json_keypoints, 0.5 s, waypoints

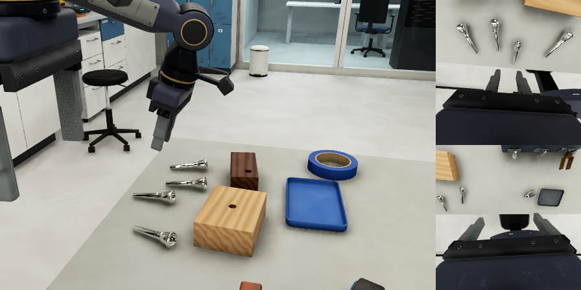R 442 59 273, 0 0 -100, 0 -100 0, 110. L 450 445 126, -28 4 -96, -9 -100 -1, 34. Camera 635 -249 427, -10 91 -40, 99 11 2
{"right": {"points": [442.1, 58.9, 393.2, 442.0, 123.7, 273.1, 441.9, -6.3, 273.3]}, "left": {"points": [483.9, 440.2, 241.3, 447.3, 417.8, 126.0, 452.4, 471.8, 126.7]}}

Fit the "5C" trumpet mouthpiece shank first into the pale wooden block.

{"right": {"points": [441.9, 58.7, 393.3, 441.8, 123.6, 273.2, 441.7, -6.4, 273.3]}, "left": {"points": [512.1, 410.6, 168.6, 460.6, 390.3, 58.8, 467.7, 444.0, 58.9]}}
